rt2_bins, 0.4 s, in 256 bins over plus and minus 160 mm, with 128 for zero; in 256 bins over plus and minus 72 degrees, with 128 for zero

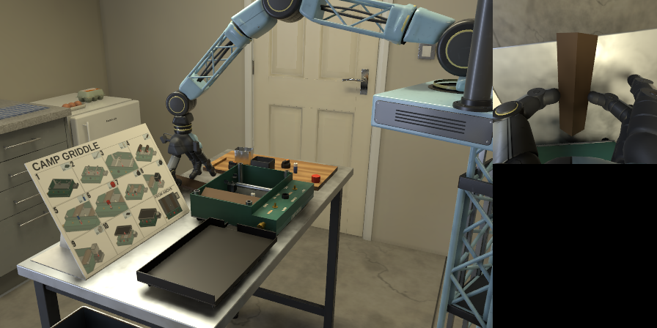R 803 360 24, 0 0 -100, 19 -98 0, 46, tips 0 -37 160, 30 101 173, 0 32 161, -30 111 168. Base. Camera -452 1228 611, 70 -64 -33, -68 -74 -1

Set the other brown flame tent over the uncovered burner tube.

0 127 128 152 128 128 128 204 128 129 128 128 126 130 128 128 128 128 124 131 128 128 128
